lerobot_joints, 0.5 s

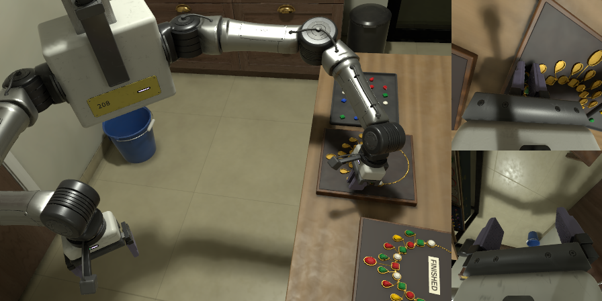R joints 95 28 -79 79 -88 104 -128, 602 -151 1054, 0 0 -100, 0 -100 0, 94. L joints 90 58 -109 67 113 -77 -108, 562 480 843, -10 -25 -96, -93 37 0, 11. Torso joints 253. Camera 1068 -1 1742, -65 18 -74, 40 91 -13
{"right_j1.pos": 95.3, "right_j2.pos": 27.6, "right_j3.pos": -79.3, "right_j4.pos": 79.0, "right_j5.pos": -87.8, "right_j6.pos": 103.8, "right_j7.pos": -127.9, "right_grip.pos": 100, "left_j1.pos": 90.3, "left_j2.pos": 57.6, "left_j3.pos": -108.9, "left_j4.pos": 66.7, "left_j5.pos": 113.0, "left_j6.pos": -77.2, "left_j7.pos": -107.7, "left_grip.pos": 12, "t1.pos": 252.5}

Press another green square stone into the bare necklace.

{"right_j1.pos": 95.3, "right_j2.pos": 27.6, "right_j3.pos": -79.4, "right_j4.pos": 79.0, "right_j5.pos": -87.8, "right_j6.pos": 103.7, "right_j7.pos": -127.9, "right_grip.pos": 100, "left_j1.pos": 90.3, "left_j2.pos": 57.7, "left_j3.pos": -108.8, "left_j4.pos": 66.7, "left_j5.pos": 112.9, "left_j6.pos": -77.2, "left_j7.pos": -107.8, "left_grip.pos": 28, "t1.pos": 252.6}
